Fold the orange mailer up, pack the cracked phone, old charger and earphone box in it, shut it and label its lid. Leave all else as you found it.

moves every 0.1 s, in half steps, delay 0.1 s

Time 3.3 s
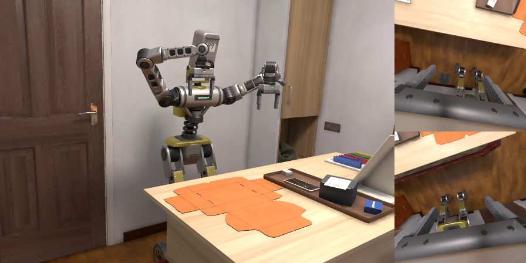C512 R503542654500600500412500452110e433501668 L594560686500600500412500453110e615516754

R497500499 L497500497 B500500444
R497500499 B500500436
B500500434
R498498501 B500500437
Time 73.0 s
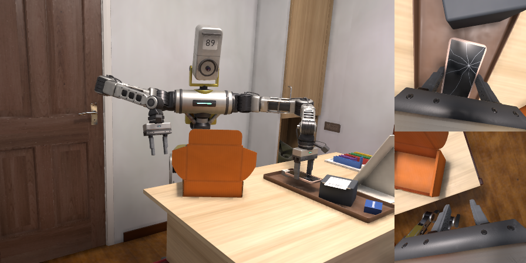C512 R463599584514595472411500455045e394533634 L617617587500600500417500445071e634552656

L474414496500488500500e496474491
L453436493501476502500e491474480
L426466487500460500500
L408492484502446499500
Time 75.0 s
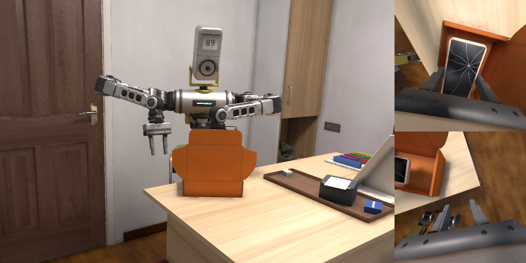C512 R463599584514595472411500455045e394533634 L520608572500600500503500400071e583545610

L489512494
L497504497
L500500500
hold
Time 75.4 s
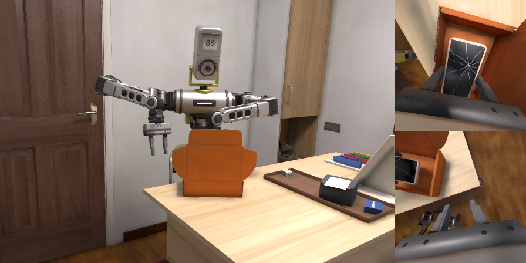C512 R463599584514595472411500455045e394533634 L517610571500600500503500400071e578547609

L501502502
L501526502
L500550500
L500562500
L500560500
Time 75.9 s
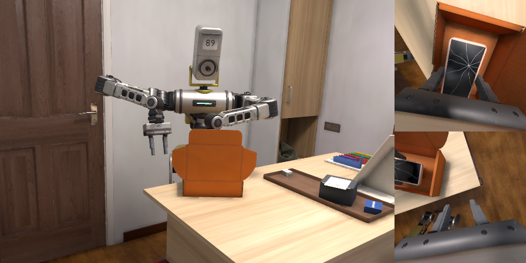C512 R463599584514595472411500455045e394533634 L517616572500600500503500400071e578550609

L500552500
L502542499
L500528500
L500514500
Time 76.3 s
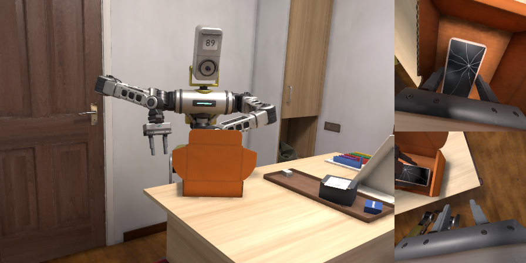C512 R463599584514595472411500455045e394533634 L517628571500600500503500400071e577557609

L500504500
L500502500500500500512
hold
hold
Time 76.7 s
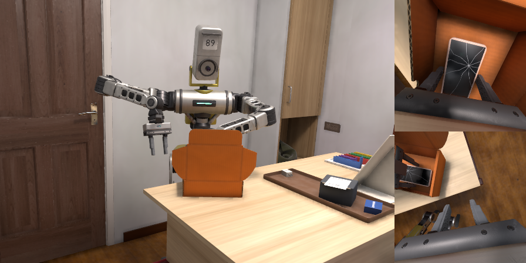C512 R463599584514595472411500455045e394533634 L517629571500600500503500400083e577558609

hold
L501488502
L501470502
L499440498
L502420499
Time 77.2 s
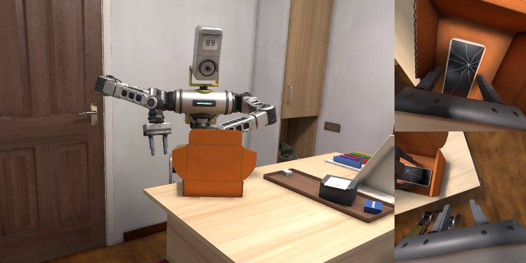C512 R463599584514595472411500455045e394533634 L517627572500600500503500400083e577556609

L512414501
L528420505
L554442509e551460517
L583466513
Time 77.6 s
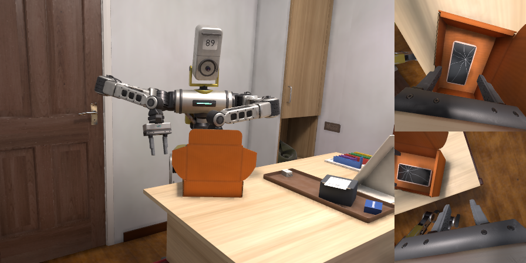C512 R463599584514595472411500455045e394533634 L522607572500600500503500400083e585545611

L601486516
L608494517
L611496518
L611496518502500499494
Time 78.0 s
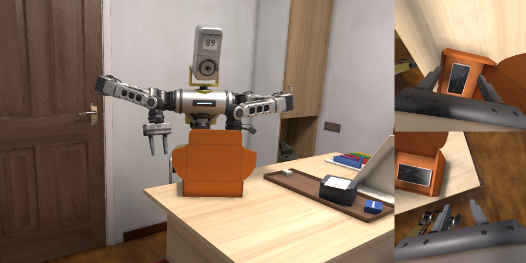C512 R463599584514595472411500455045e394533634 L541604575500600500503500400083e600543617

L610496521502504499500
L606496527500514500480
L598498542500532500500
L590500558500550500490
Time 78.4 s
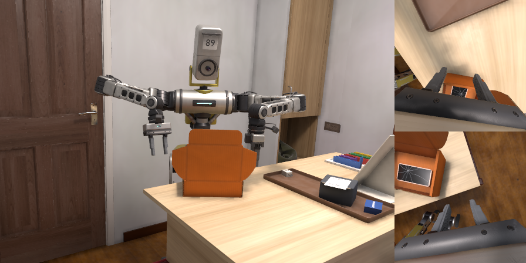C512 R463599584514595472411500455045e394533634 L564603580499600500498500400057e617544630

L585500572502566499500
L581500578502576499500e555502594
L579500579500578500500
L577500579500578500500
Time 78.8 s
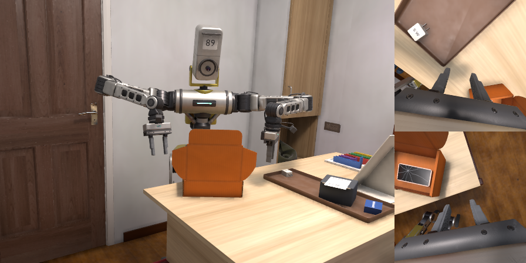C512 R463599584514595472411500455045e394533634 L584603594500600500454500411047e631546649

L579504579500576500500
L576508576500570500500
L568524568502554499500
L556538556501538497500
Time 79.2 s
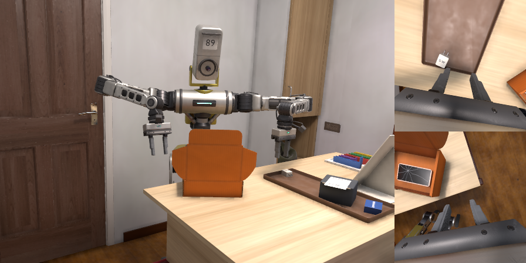C512 R463599584514595472411500455045e394533634 L600604611499600499414499449047e638550673

L539542539502520499500
L523534522500506500500
L511518510
hold
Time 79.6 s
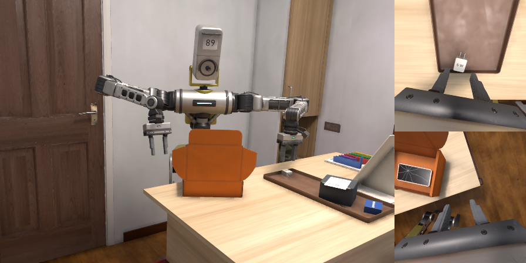C512 R463599584514595472411500455045e394533634 L610613621500600500406500465047e639553687

hold
hold
L498526496500502500500
L499550494
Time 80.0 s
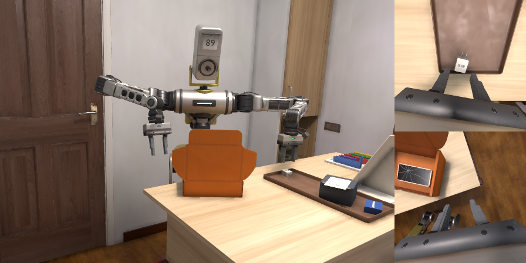C512 R463599584514595472411500455045e394533634 L610613621500600500406500465047e639553687

L499554494500502500500
L501548497
L500540500
L500532500
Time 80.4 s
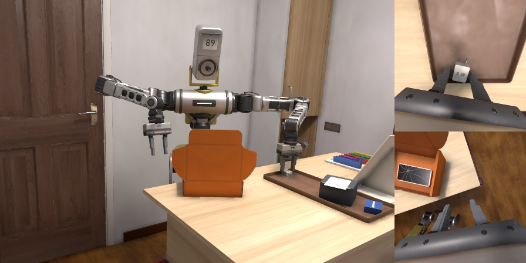C512 R463599584514595472411500455045e394533634 L610625620500600500406500466047e639554684

L500520500
L500510500
hold
hold
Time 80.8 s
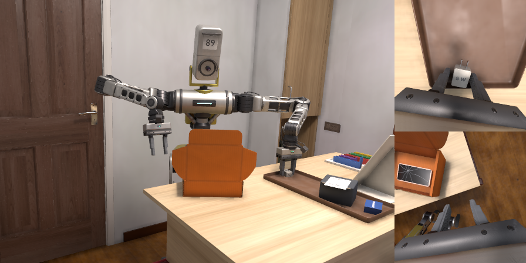C512 R463599584514595472411500455045e394533634 L610628620500600500406500466047e639554683

L500498500500500500496
hold
L500500500500500500496
L500500500500500500496
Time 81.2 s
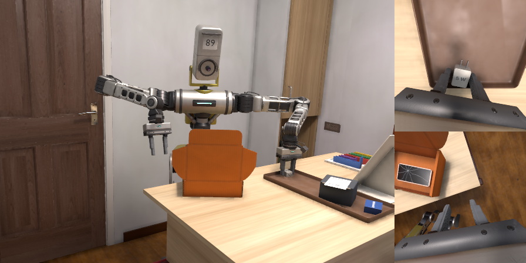C512 R463599584514595472411500455045e394533634 L610628620500600500406500466042e639554683

L500500500500500500496
L500500500500500500496
L500500500500500500496
L500500500500500500496
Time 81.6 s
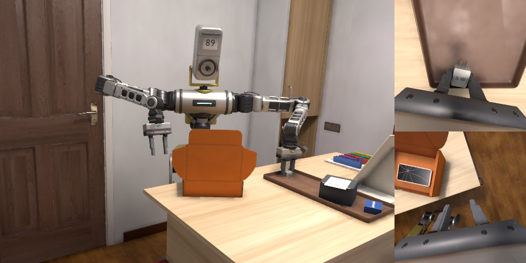C512 R463599584514595472411500455045e394533634 L610628620500600500406500466034e639554683

L500500500500500500496
hold
L500500500500500500496
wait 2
L500490500
L499474498
L496452495
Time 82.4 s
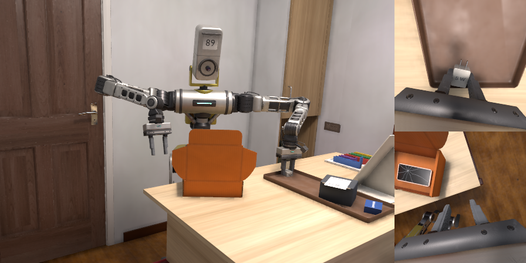C512 R463599584514595472411500455045e394533634 L610627620500600500406500466033e639554683

L489432490
L480418480
L472418471502502499500
L457434458502506499500
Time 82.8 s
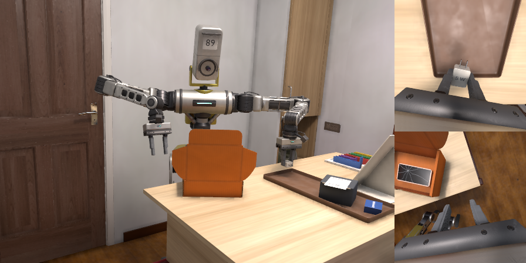C512 R463599584514595472411500455045e394533634 L608614617500600500406500466033e639553682

L445456446500510500500e491478421
L434478435500514500500e484476406
L426494428500516500500e472474394
L422500423500518500500e467482397
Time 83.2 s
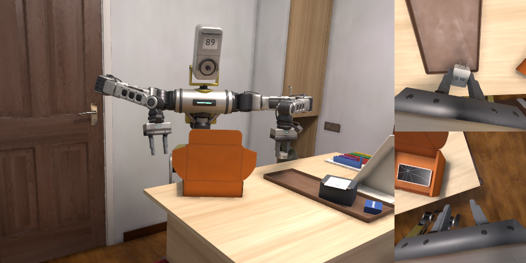C512 R463599584514595472411500455045e394532634 L596603606500600500404500473033e637549665

L422500423498520501500e458486401
L423502425498520501500
L423500427498518501500
L416500435498516501500
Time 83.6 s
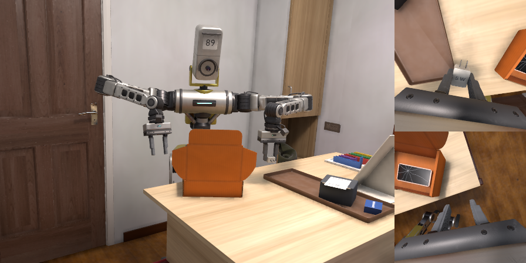C512 R463599584514595472411500455045e394533634 L579603590501600501401501487033e628545643

L411502448500512500500
L404504462500508500500
L398502473e429494440
L395504481e428494447
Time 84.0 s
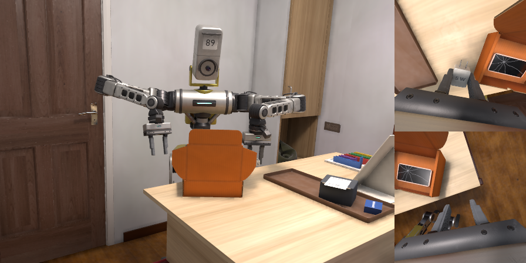C512 R463599584514595472411500455045e394533634 L557604577500600501400500497033e609544623

L396506483e426500452
L405514483e427506458
L420522483
L445526485
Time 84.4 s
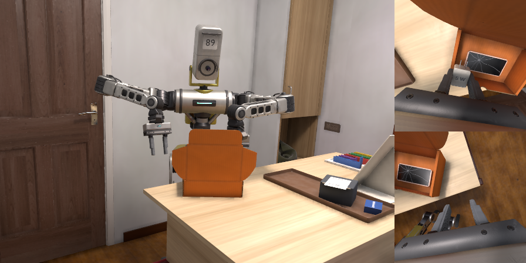C512 R463599584514595472411500455045e394533634 L537605574500600501400500497033e596545615

L469524490
L489516494
hold
L500500500
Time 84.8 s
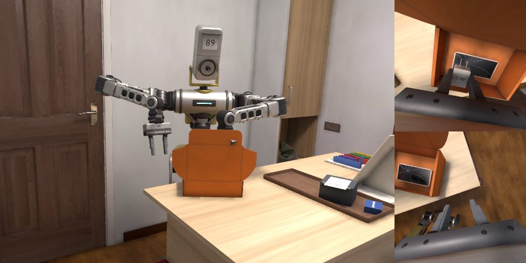C512 R463599584514595472411500455045e394533634 L529610572500600500400500497033e589547612

hold
L500504500
L500532500
L501560502
L501570502
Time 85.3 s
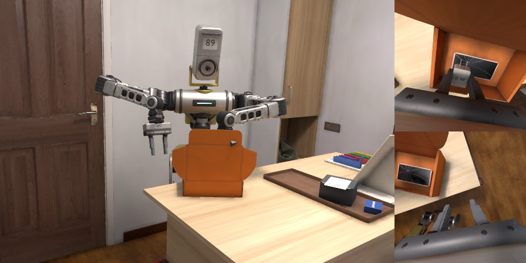C512 R463599584514595472411500455045e394533634 L529615572500600501400500497033e588551611

L500560500
L500540500
L499518498
hold
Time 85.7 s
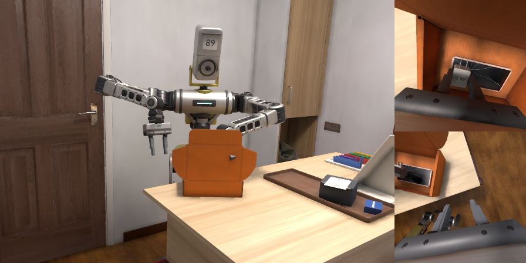C512 R463599584514595472411500455045e394533634 L529626572500600500400500497033e588555611

L500502500500500500512
hold
hold
hold
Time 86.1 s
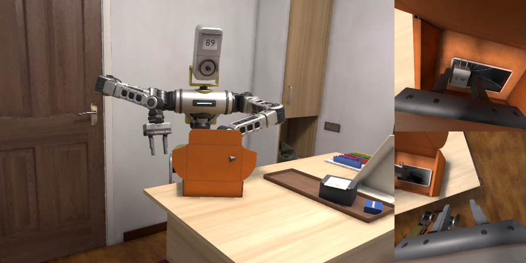C512 R463599584514595472411500455045e394533634 L529626572500600500400500497045e588556611

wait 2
L500484500
L500466500
L500442500
L505422502
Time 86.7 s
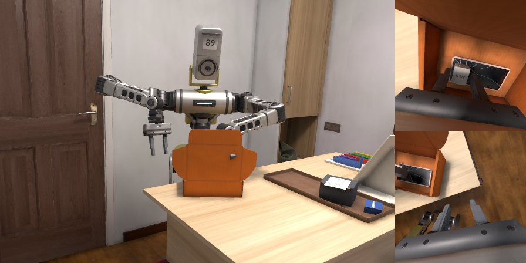C512 R463599584514595472411500455045e394533634 L529621572500600500400500497045e588552611

L524420505
L548434509
L576458514
L599478519e579482544
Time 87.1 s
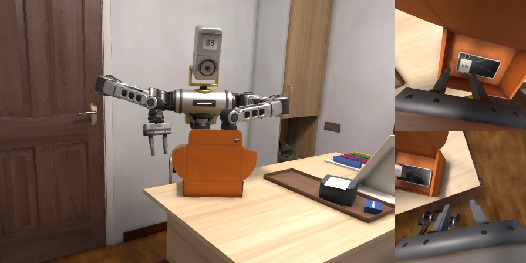C512 R463599584514595472411500455045e394533634 L534607573500600500400500497045e594546614

L610492521
L614494519500498500513
L614496510498492496500
L612496496497484493525
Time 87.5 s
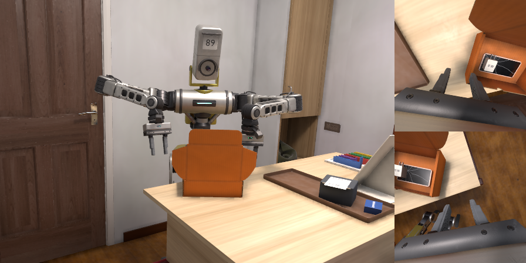C512 R463599584514595472411500455045e394533634 L561604577500600499400500495058e615544628

L608496476493472490500
L607496461490462487507
L606496453487456486500
L604498449485452485500
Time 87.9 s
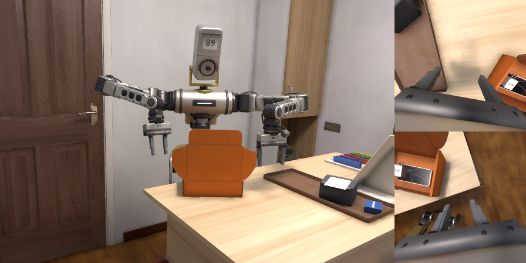C512 R463599584514595472411500455045e394533634 L584603571508599495404507472088e621545634

L603498447483452486500e501492502
L605498446481454487500
L605494446479454487500
L603496447477454488500
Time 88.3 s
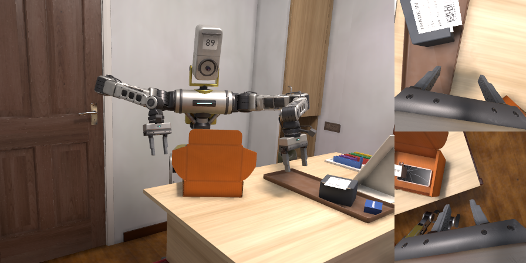C512 R463599584514595472411500455045e394533634 L607602560521597487421509440088e621544634

L599498447475458489500
L591498453478462490500
L568498465484470494500
L544498476489482496500
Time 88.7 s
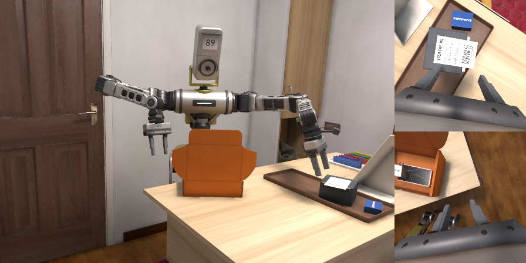C512 R463599584514595472411500455045e394533634 L628601550533592481444503417088e619546631

L520498487492492497500
hold
hold
hold
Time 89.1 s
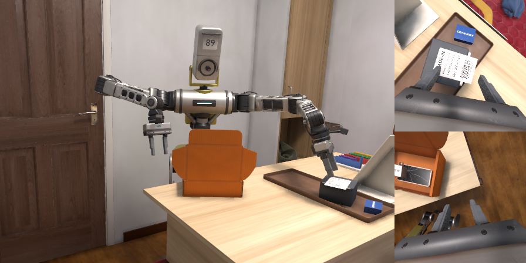C512 R463599584514595472411500455045e394533634 L632601547536591479449500414088e618546631

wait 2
L503502501
R498500501 L503502503 B500500498
R496500502 L503500503500498500500 B500500496
R495500502 L503498503 B500500494
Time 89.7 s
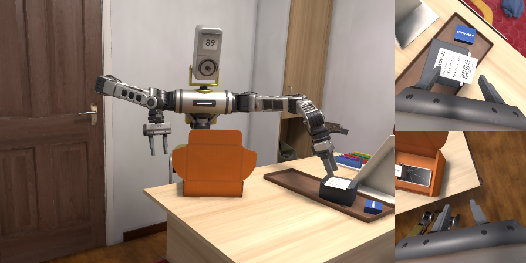C512 R463599584514595472411500455045e393533634 L632601547535591478448500414088e619546631

R495500502500502500500 L505500506 B500500493
R496500502 L509500509500498500500 B500500492
R496500502 L514500511 B500500491
R495500502 L517500514500496500500 B500500489
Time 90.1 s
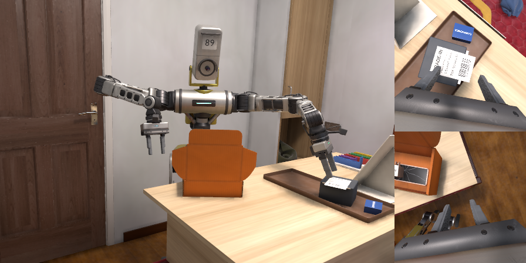C512 R459599586513595472409500458045e391533639 L630601546535591478448500415088e618546630

R495500502500502500500 L518500516 B500500488
R495500502 L521500517502496499500 B500500487
R496500502 L524500520502494499500 B500500485
R496500502 L526500523500494500500 B500500484
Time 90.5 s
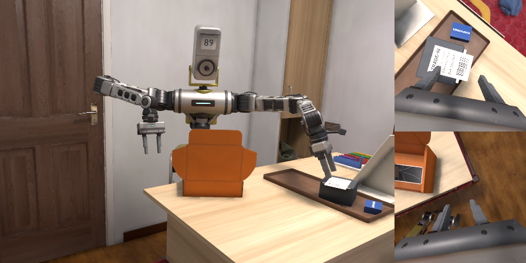C512 R454599588512595471407500462045e388534645 L629601545535591478447500415088e619546628

R496500502500502500500 L528500525500494500500 B500500483
R496500502 L532500527500494500500 B500500482
R496500502 L533500529500494500500 B500500481
R496500502 L535500530500494500500 B500500480
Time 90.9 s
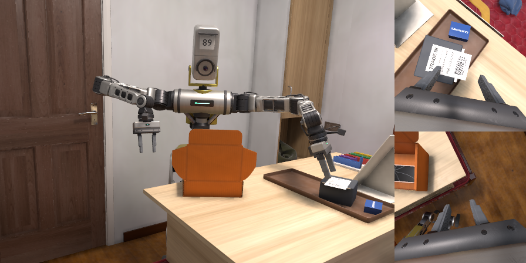C512 R449599591510595471405500468045e386534650 L628601544535591478447500415088e619546627

R497500503 L538500531500492500500 B500500479
R496500502500502500500 L539500533500492500500 B500500478
L541500537500492500500 B500500478
R498500501 L543500538500492500500 B500500477
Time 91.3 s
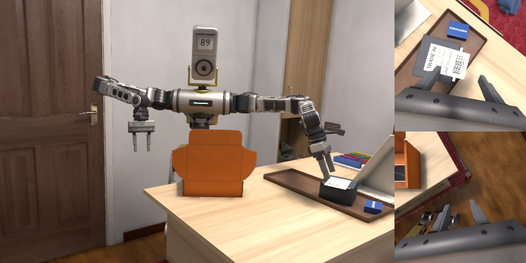C512 R441599596508595470403500475045e383535661 L627601543535591477446500416088e621547626

R499500503 L545500537500490500500 B500500477
L545500537500490500500 B500500476
R498500501 L547500540500490500500 B500500476
L547500540500490500500 B500500475
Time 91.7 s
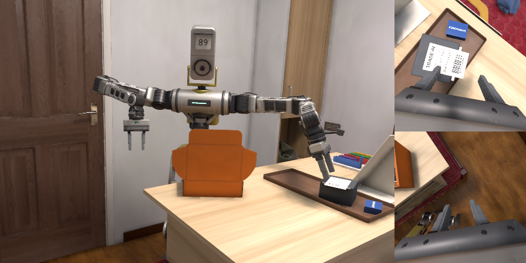C512 R434599602506595469402500482045e381535671 L626601543535591477446500416088e622548626

L548500540500490500500 B500500475
R498500501 L548500540501492502500 B500500475
L552500543500490500500 B500500476
L550500543500490500500 B500500476
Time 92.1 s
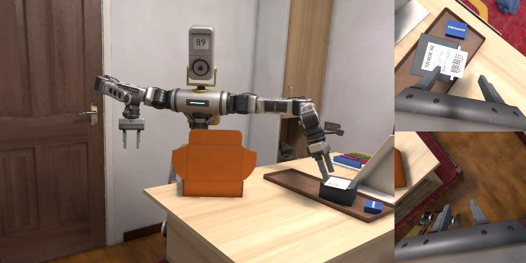C512 R428599607504595469401500489045e380535678 L626601542534591477445500416088e622549625

R502500499 L549500542502490499500 B500500476
L548500540502490499500 B500500476
L548500540500490500500 B500500476
L547500540500490500500 B500500477
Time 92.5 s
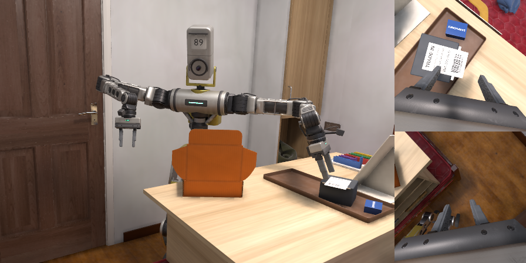C512 R422599614501595469400500497045e379535690 L626601542535591478446500416088e622551625

R502500499 L547500540500492500500 B500500478
R501500497 L546500539500492500500 B500500479
L545500537500490500500 B500500479
R502500499 L542502536500490500500 B500500480
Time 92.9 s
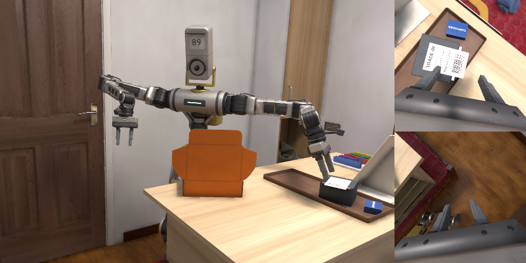C512 R417599619499595469400500504045e380535698 L627601543535591477446500416088e622553626

R502500499 L542502534500492500500 B500500481
R503500497 L542500534500492500500 B500500482
R503500497500498500500 L539500533500492500500e511510530 B500500482
R501500497 L536500532500492500500e509516529 B500500484
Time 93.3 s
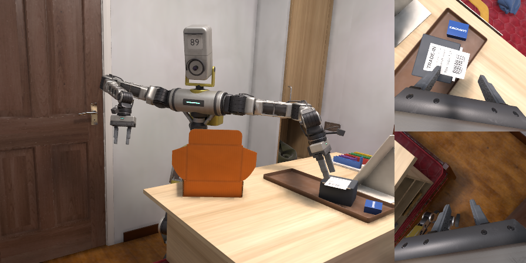C512 R413599624497595469400500509045e380535704 L627601543535591477446500416088e621555627

R501500497 L535500528500494500500e509516525 B500500485
R503500497 L532500527500494500500 B500500486
R503500497 L529502526502494499500 B500500488
R502500495500498500500 L528500525502494499500 B500500489
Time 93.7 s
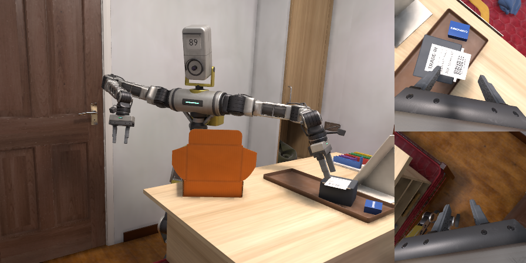C512 R411599628496595469401500513045e381534709 L628601544535591478447500415088e621557628

R504500494 L527500521500494500500 B500500490
L523500518 B500500492
R503500497500498500500 L521500517500496500500 B500500494
R503500497 L517500514 B500500495
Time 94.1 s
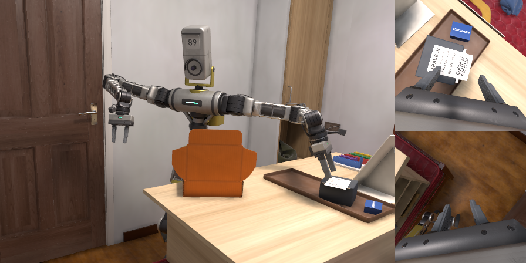C512 R410599630495595469401500515045e382534711 L629601545535591478447500415088e620558628

R502500495 L512500512500498500500 B500500496
R502500495 L510500509500498500500
R503500497500498500500 L508500507500498500500 B500500499
R503500497 L507500506500498500500
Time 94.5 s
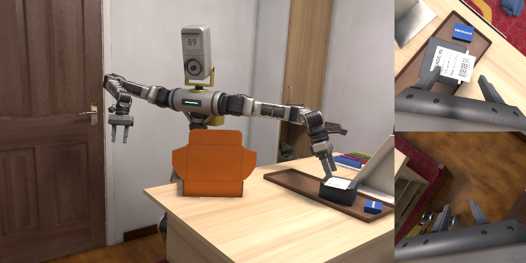C512 R410599630495595469401500515045e382534711 L631601546535591479448500415088e621558630

R503500497
R503500497 L503500503
hold
hold
